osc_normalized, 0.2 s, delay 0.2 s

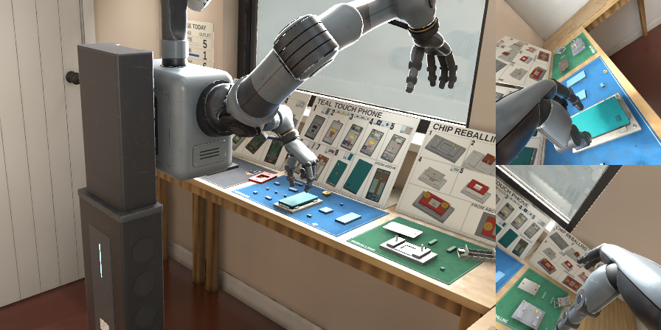R 466 -421 437, 1 0 -100, 100 0 1, 96, tips 17 -13 122, 29 106 123, 6 107 125, -18 107 121. L 491 -28 62, 1 1 -100, -20 98 1, 25, tips 17 -18 123, 26 -75 125, 6 -44 75, -13 -40 66. Base. Camera -720 -1128 667, 63 70 -32, 75 -66 3

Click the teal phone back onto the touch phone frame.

[0.000, 0.000, 0.000, 0.000, 0.000, 0.000, -1.00, 0.000, 0.000, 0.000, 0.000, 0.000, 0.000, 0.000, 0.000, 0.000, 0.000, 0.000, 0.000, -0.026, 0.056, 0.032, 0.000, 0.000, 0.000, 0.35, 0.001, 0.036, 0.000, 0.007, -0.037, 0.000, 0.000, 0.000, 0.000, 0.000, 0.000, 0.000, 0.000, 0.000, 0.000]
